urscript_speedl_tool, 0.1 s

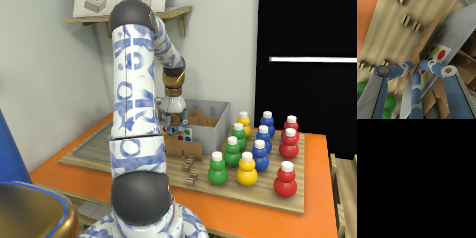R -70 487 872, -13 99 6, 38 0 92, 16, tips 0 -16 147, 15 8 147, -14 8 147. Base. Camera 617, -4 45 89, 100 9 0

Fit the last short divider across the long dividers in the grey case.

speedl(in_tool([-0.007, 0.004, 0.041, 0.00, 0.00, 0.00]), a=5)
rq_move(245)
set_thumb([0.000, 0.025, 0.000])
set_index([-0.015, -0.010, 0.000])
set_middle([0.022, -0.010, 0.000])
set_base([0.000, 0.000, 0.00])
